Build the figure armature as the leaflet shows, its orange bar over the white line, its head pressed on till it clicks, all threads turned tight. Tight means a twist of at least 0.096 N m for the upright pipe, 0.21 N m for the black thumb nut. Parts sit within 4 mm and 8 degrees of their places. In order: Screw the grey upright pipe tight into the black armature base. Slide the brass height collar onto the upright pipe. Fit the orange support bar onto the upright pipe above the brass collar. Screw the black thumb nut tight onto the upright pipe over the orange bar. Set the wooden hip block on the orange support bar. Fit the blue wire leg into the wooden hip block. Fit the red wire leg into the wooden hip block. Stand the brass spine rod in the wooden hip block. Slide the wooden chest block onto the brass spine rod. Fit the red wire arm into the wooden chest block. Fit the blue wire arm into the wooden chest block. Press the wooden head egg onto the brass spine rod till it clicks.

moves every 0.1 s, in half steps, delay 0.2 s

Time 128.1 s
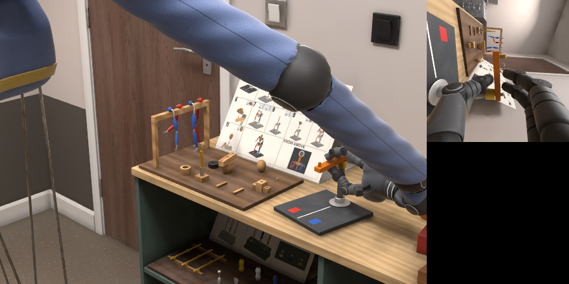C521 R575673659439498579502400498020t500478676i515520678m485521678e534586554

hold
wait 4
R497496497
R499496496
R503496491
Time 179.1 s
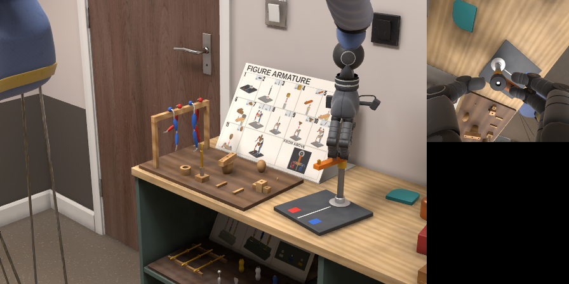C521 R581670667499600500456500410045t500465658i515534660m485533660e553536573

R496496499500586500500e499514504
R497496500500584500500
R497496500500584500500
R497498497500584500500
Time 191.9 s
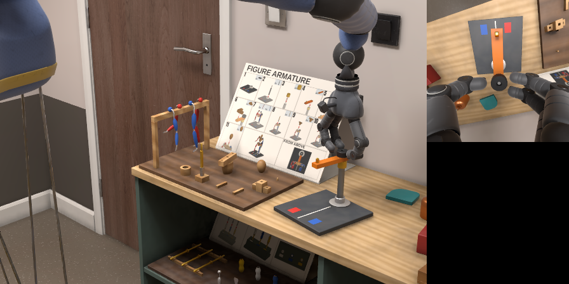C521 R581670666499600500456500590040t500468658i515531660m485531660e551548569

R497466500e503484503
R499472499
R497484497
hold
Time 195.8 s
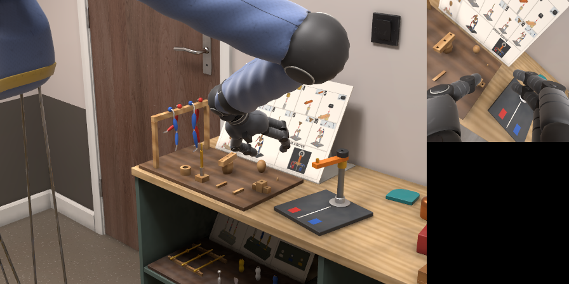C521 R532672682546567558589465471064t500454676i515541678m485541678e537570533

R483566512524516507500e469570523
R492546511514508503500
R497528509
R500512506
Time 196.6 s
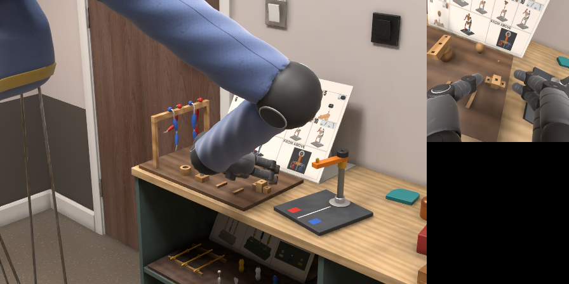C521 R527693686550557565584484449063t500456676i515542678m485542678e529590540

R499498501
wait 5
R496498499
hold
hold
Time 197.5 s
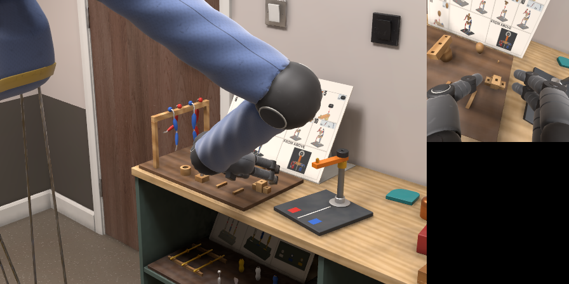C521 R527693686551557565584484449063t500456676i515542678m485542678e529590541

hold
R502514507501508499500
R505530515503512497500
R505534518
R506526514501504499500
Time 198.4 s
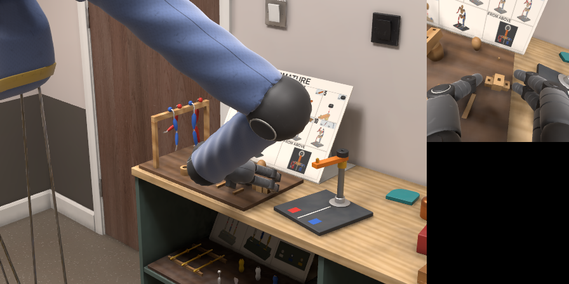C521 R529700689555556562581484444063t500456676i515542678m485542678e525598546

hold
R499498499
R499496499t500499500
hold
R497496500
hold
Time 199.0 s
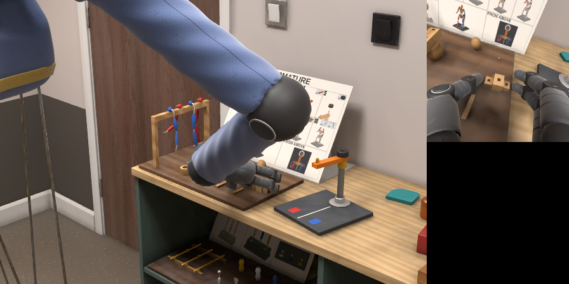C521 R529700689555556562581484444063t500456676i515542678m485542678e525598546

hold
Rt500508500m500491500
hold
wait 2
Rt500503500m500495500
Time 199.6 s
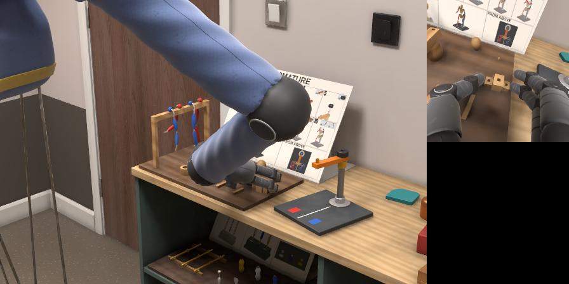C521 R529700690555556562581483444054t500462677i515542678m485535678e525598546

Rt500504500m500493500
Rt500505500m500491500
Rt500506500m500489499
Rt500507499m500488498
Rm500487496
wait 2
R500490494e507490498
R501486487
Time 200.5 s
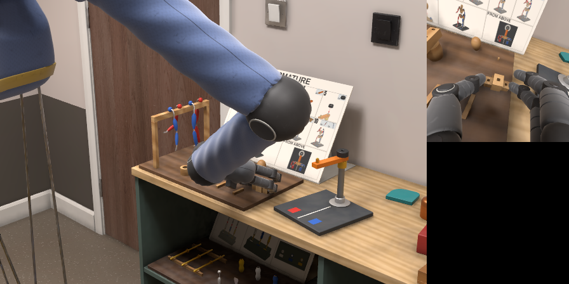C521 R529700689555556562581483444052t500463677i515542678m485533679e525598546

R502486477t500501499m500499500
R502488469t500502498m500499499
R505488463t500504498
R506488462t500505497m500497498
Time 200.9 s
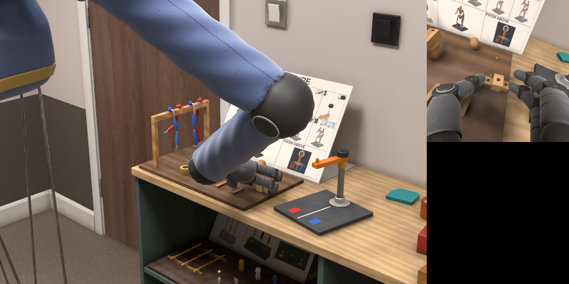C521 R530699687555556562581483444052t500463677i515542678m485533678e526595544

R505484460t500506498m500494498
R502480463t500506499m500492498
R501482473
R502486483
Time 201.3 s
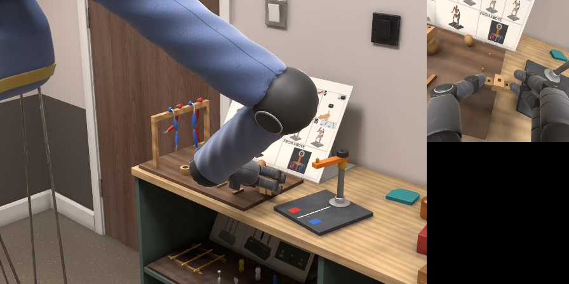C521 R531696679555556562581483444052t500464675i515542678m485535678e527591537

R498490493e506488497
hold
R499496499
hold
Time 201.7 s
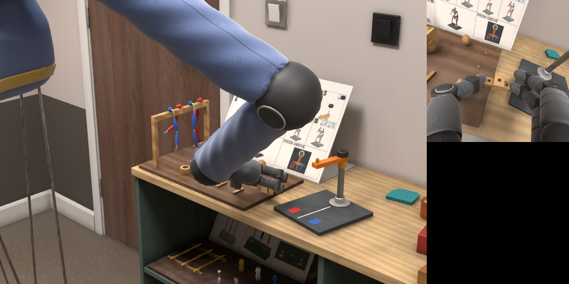C521 R532694675555556562581483444052t500465676i515542678m485535678e528588534

hold
hold
R507456496499502499500
R515416493500504500500
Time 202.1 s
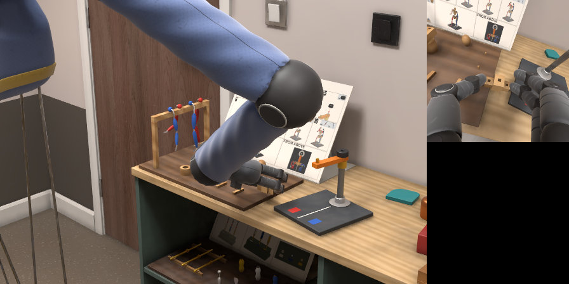C521 R532694675555556562581483444052t500465676i515542678m485535678e528587534

R522396488500506500500e523434467
R520398485500506500500e523432470
R524400484500506500500e521430467
R531404482500508500500e516430463
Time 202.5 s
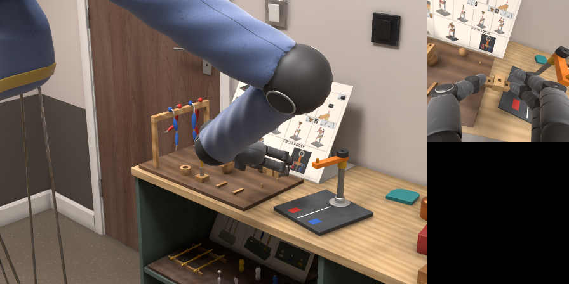C521 R536678673557556560579483441052t500465676i515542678m485535678e531580530

R541416478500510500500e513432466
R550430474500512500500
R564452470499516501500
R574472466499518501500
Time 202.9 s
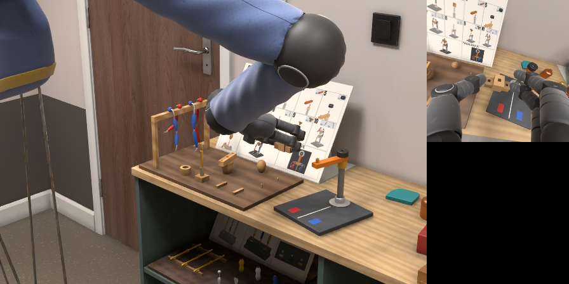C521 R543660668560556556575483436052t500465676i515542678m485535678e534566523

R577488466500518500500
R573498467500518500500
R553504476500514500500
R535506481500510500500
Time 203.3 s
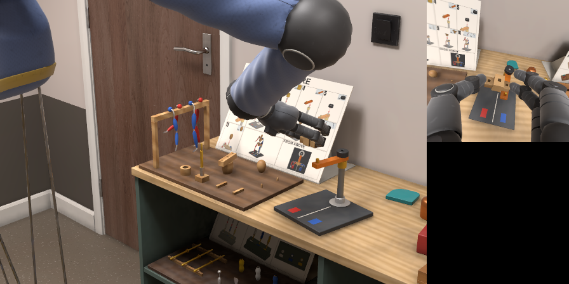C521 R561656661567557547566484426052t500465676i515542678m485535678e535556518

R515510487500506500500
R503514491e501500504
R496512496
R496506499
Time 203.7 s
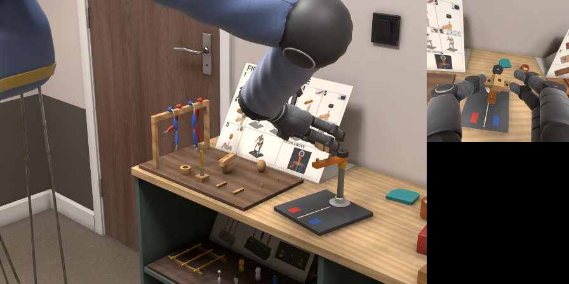C521 R567658658569557544562484423052t500465676i515542678m485535678e535556517

hold
hold
hold
hold
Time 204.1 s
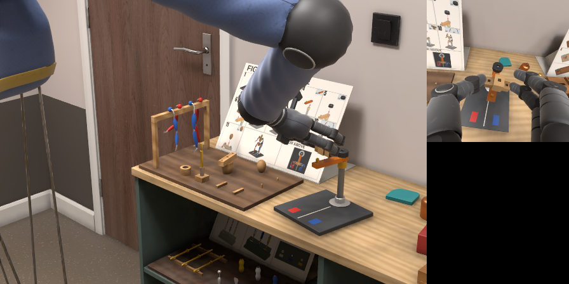C521 R566660657569557544562484423052t500465676i515542678m485535678e535557518

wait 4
R483502495499502499500
R469506489
R471512489499502499500
R486512495
R493512499
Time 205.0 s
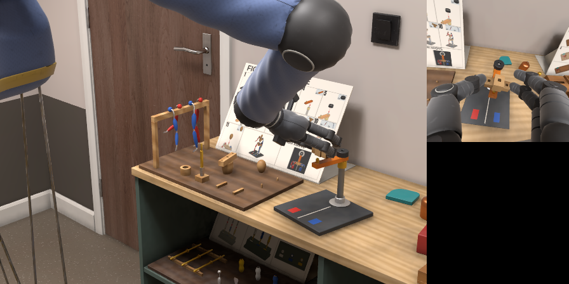C521 R563661656570557543561483423052t500465676i515542678m485535678e535559518

R497508500
hold
hold
hold
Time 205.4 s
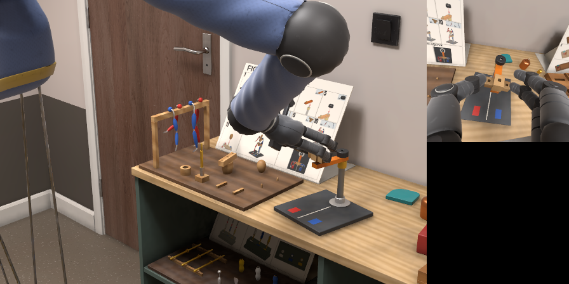C521 R562664656570557543561483423051t500465676i515542678m485535678e534560519

hold
hold
R496502499
R496508499
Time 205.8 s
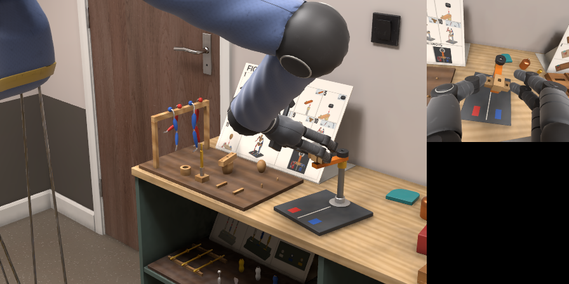C521 R562664656570557543561483423052t500465676i515542678m485535678e534560519

R497508500
R497504500
hold
hold
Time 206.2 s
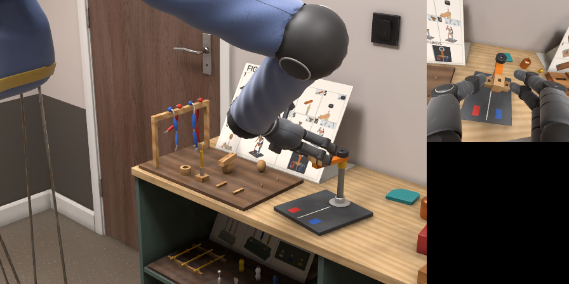C521 R562665656570557543561483423051t500465676i515542678m485535678e534561520

hold
R499498499500498500500
R499498499500496500500
R499498496500496500500
R499498496501496499500
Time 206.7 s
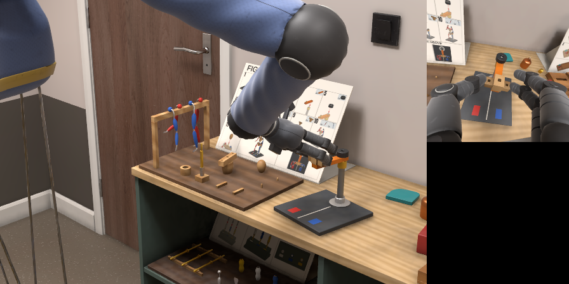C521 R562666656570557543562483423051t500465676i515542678m485535678e534561519

R499498496501496499500t500499501m500496500
R501498496500496500500t500499502m500494501
R501498496499496499500t500499502m500492501
Rm500491501
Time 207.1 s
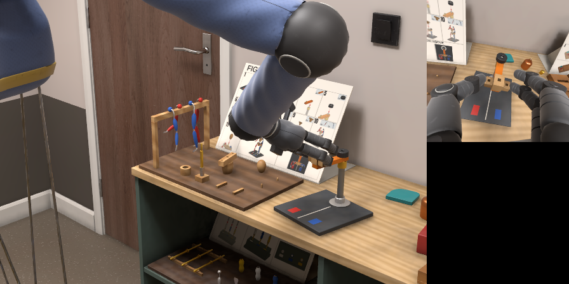C521 R562666655569557545564483425053t500463676i515542678m485535678e534560518

R497496500500498500500t500505500m500491500
Rt500508498m500493498
hold
hold
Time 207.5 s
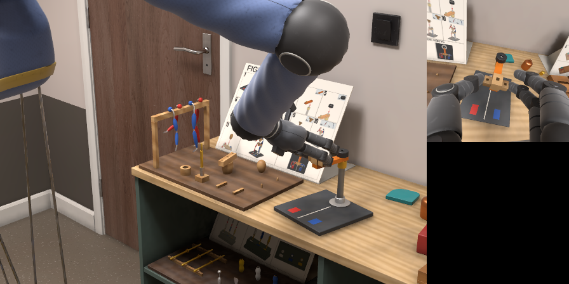C521 R563666655568557546565483426054t500461678i515542678m485531680e534559518

Rt500504498m500501497
Rt500505497m500502497
Rt500507497
Rt500507497m500498498
Rm500495499
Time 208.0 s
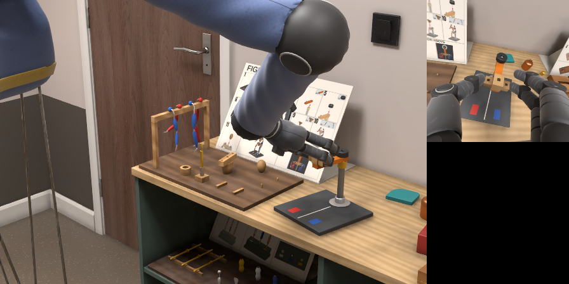C521 R563666655568557546565483426053t500463676i515542678m485535678e534559518

Rt500506500m500491501
R496496499500502500500
R494496500500504500500
Rt500499501m500496500
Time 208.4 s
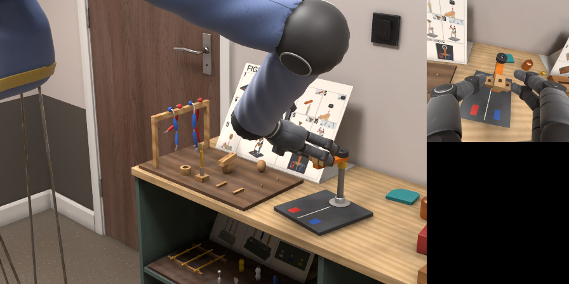C521 R563666655568557546565483426051t500465675i515542678m485536677e534559518

R496498501500502500500t500498501m500494498
Rm500491497
Rm500490497
R497496500t500503499m500490497
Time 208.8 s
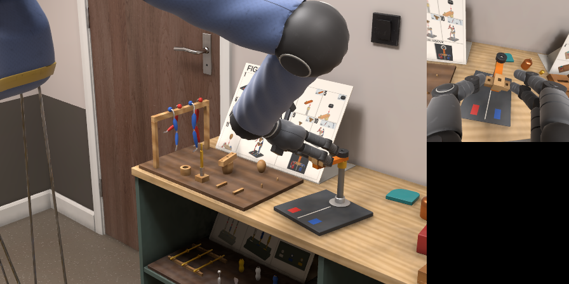C521 R562666655569557545564483425053t500463677i515542678m485535679e534560518

Rt500506499
hold
hold
Rt500501500m500500501
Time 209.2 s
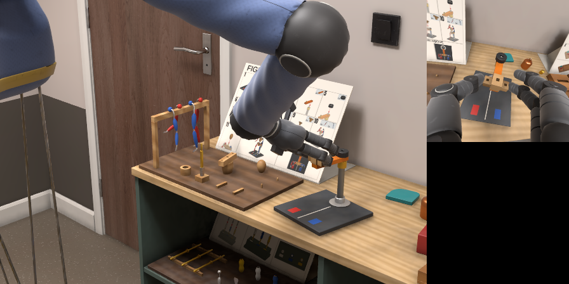C521 R563666655569557545564483425053t500461677i515542678m485532677e534560518

Rt500499500m500499500
R496496501501502499500t500498500i500502500m500501500
Rt500497500i500503500m500502499
R496498501499504499500t500496500i500505500m500503499
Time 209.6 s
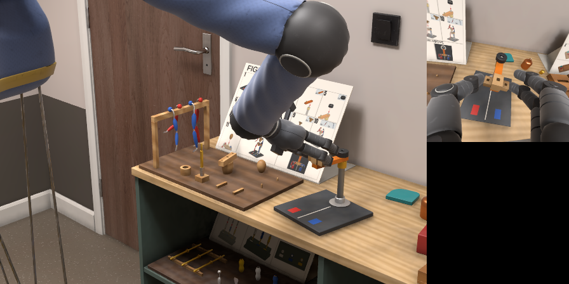C521 R562666655569557545563483425055t500461677i515542678m485533678e534560518

R496498501t500496500i500502500
R494496503500502500500i500499500m500502500
Ri500496500
Ri500497500
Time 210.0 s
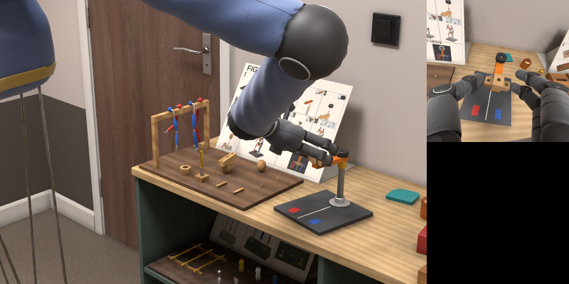C521 R562666656570557543562483423062t500456677i515545678m485536677e534562519

Ri500498500
hold
hold
hold
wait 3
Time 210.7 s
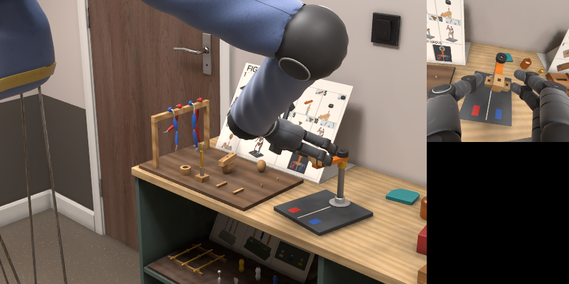C521 R562666656570557543562483423061t500456677i515543678m485537677e534562519

R496494499
R494490497
R490482496
R486476495t500499500m500503500
R484472493t500500499m500505500
R486470492
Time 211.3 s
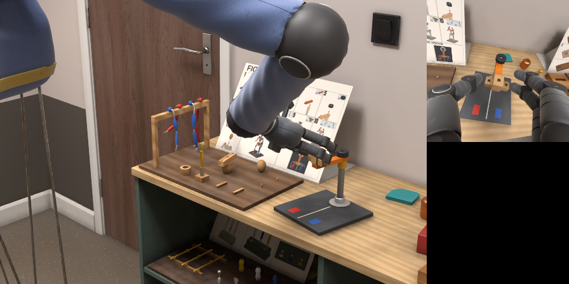C521 R561663655570557543562483423062t500456677i515543678m485537677e534560518

R489474495m500503501
R490480496
hold
hold
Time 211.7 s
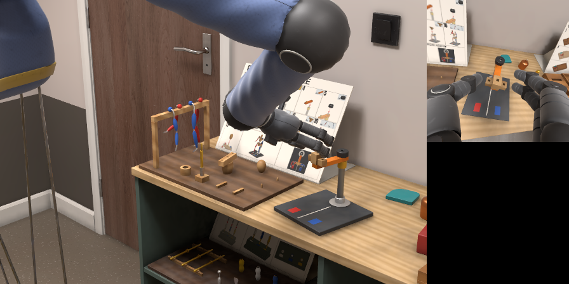C521 R559658654570557543562483423064t500456676i515543678m485542678e534557516

hold
R475474526504490501500t500508500i500492500m500492500e506484500
R452456553509480505500t500512500i500488500m500488500
R439456569510472510500t500512500i500488500m500488500
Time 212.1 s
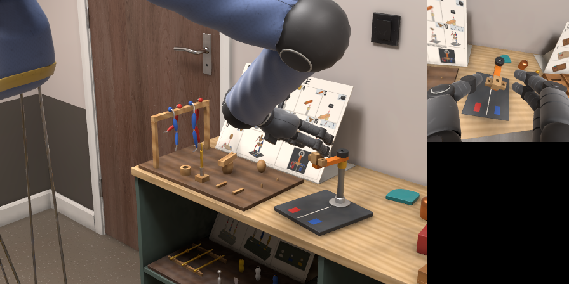C521 R559658654570557544562483423064t500456676i515542678m485542678e534557516

R436472575509468511500t500512500i500488500m500488500
R435486579509466511500t500512500i500488500m500489500
R434494583509466514500t500506499i500495499m500495499
R434498583509464514500t500502500i500498500m500497500e510504524
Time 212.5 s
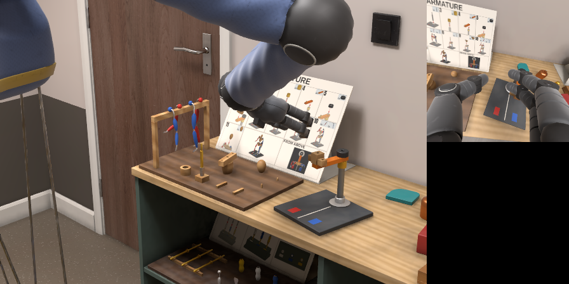C521 R545650672554557562579493439031t500473677i515526678m485526678e536555518

R434498583507464515500t500504499i500497499m500496499e512506531
R435498585506464517500t500513496i500489497m500489497e511512535
R434498586506464517500t500502500i500499500m500499500e511516541
R432498588505464518500t500507498i500494499m500494499e512518548
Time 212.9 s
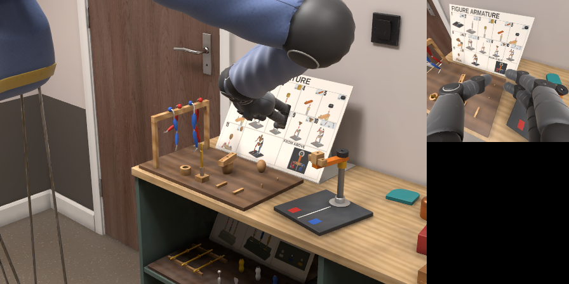C521 R533651687534558574590503456023t500477676i515523677m485522678e537558523

R434498586503464517500t500494503i500503502m500504502e512522556
R437500586502466518500t500496502e511526563
R435500588502466518500e511526572
R435504588499464518500
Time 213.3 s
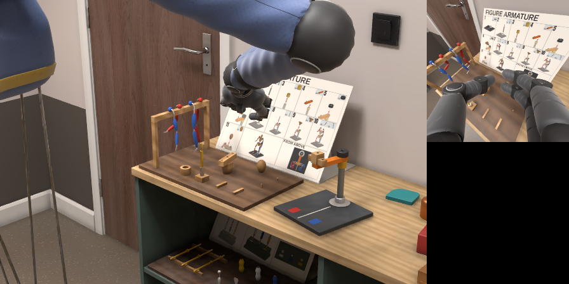C521 R519651705508558581597515479015t500481675i515519677m485518677e540562533

R437510586498464517500
R440518586496466516500
R440526586496468516500
R440532586496468516500e497536613
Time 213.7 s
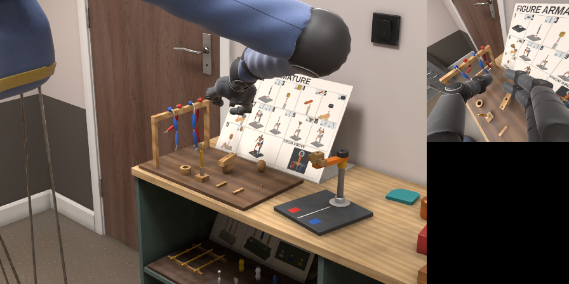C521 R504653726478557579596528506020t500478677i515520678m485521678e542571555

R442538580495470514500e494530616
R446544573495472511500e488528613
R450546563495476509500
R460542547494484506500
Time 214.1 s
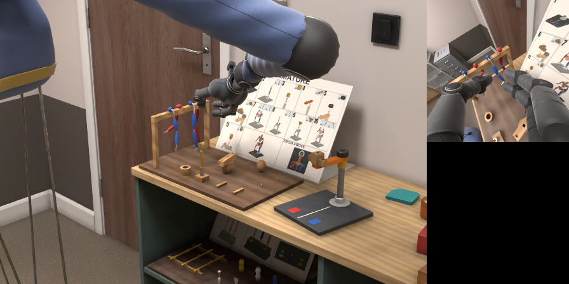C521 R493661741458556571590538523020t500478677i515520678m485521678e541577573

R472536535497490503500
R482526519
R489514509
R494506503
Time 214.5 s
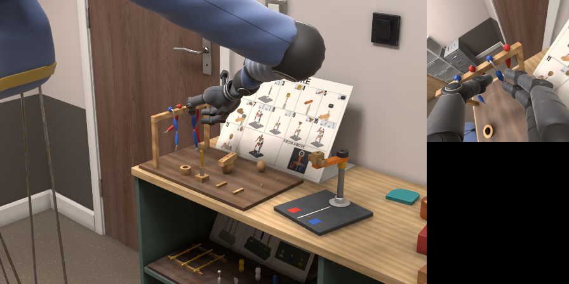C521 R486670751448555565585542532020t500478677i515520678m485521678e537583591

R497500500500500500500
R497498500
hold
hold
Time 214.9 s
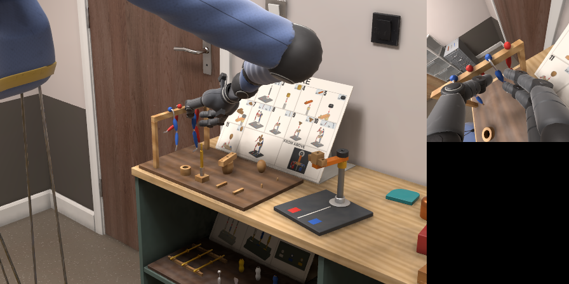C521 R485671751448555565585542532020t500478677i515520678m485521678e537584592

R492514506
R487528510499498499500
R483532512
R489524512
R489516506e485526505
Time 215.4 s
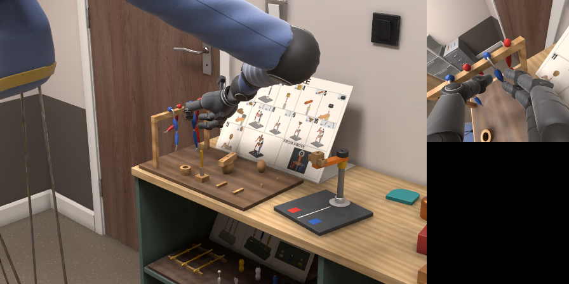C521 R484675752447556564584542533020t500478677i515520678m485521678e535585594

R494508503e486526500
hold
hold
hold
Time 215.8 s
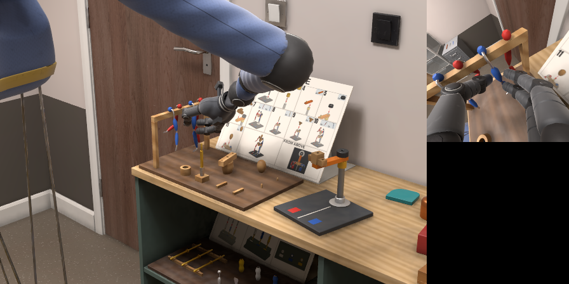C521 R483679754447556564585542533020t500478677i515520678m485521678e533590596

R497498500t500508500i500490500
hold
hold
Rt500504500i500495500
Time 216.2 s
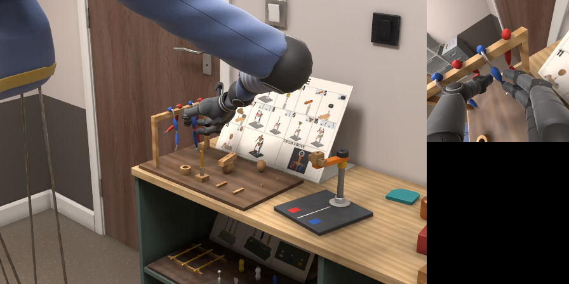C521 R483679754447556564585542533015t500481677i515517678m485521678e532590596

Rt500506499i500492498
Rt500508498i500489497
Rt500509497i500486495
Rt500509496i500483494
Rt500510495i500482492
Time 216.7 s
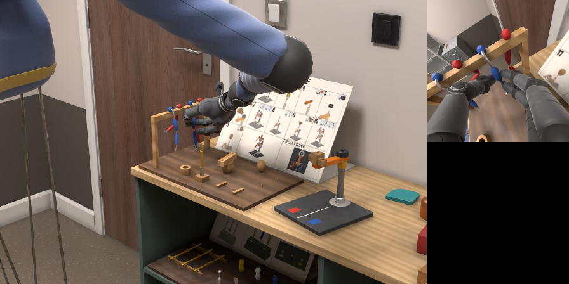C521 R483679754447556564585542533010t500485678i515514680m485521678e532590596

Rt500511494i500482492
R497498500500500500500
hold
hold
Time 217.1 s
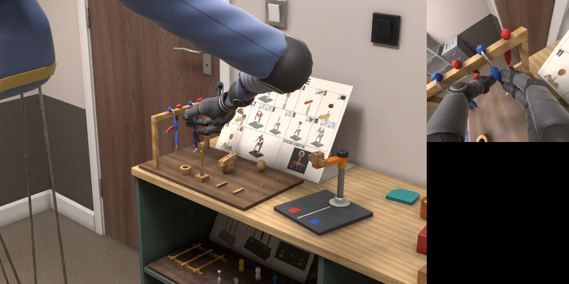C521 R483679754447556564585542532009t500485676i515513679m485521678e532590596

R499494499
R500492497
R500486497
R500480497
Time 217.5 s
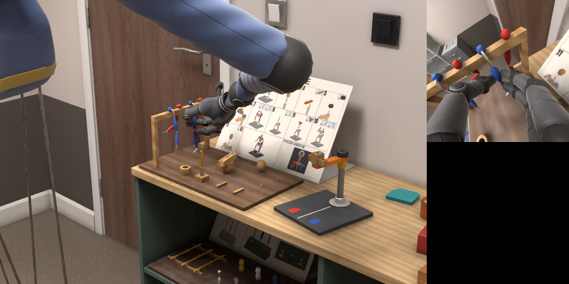C521 R483679754448556564585542532009t500485676i515513679m485521678e532590596

R501474496t500501501i500496498
R504472493i500494497
R505476491t500502501i500492496
R504486493t500505499i500490494
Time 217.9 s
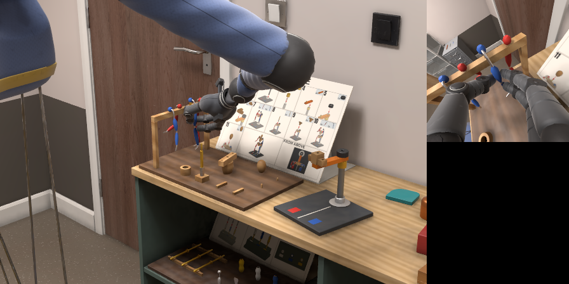C521 R484675753448556564585542532011t500484677i515513679m485521678e533589595

Rt500508498i500488494
Rt500510496i500488494
R497498500
hold
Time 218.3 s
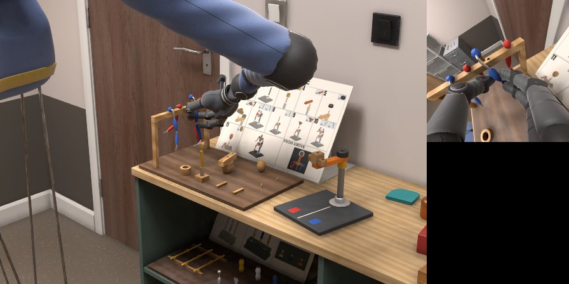C521 R485673752447556564585542532010t500484678i515512677m485521678e534588593

Rt500503497i500498501
Rt500504497i500496502
Rt500505496i500494501
Rt500505497i500490499
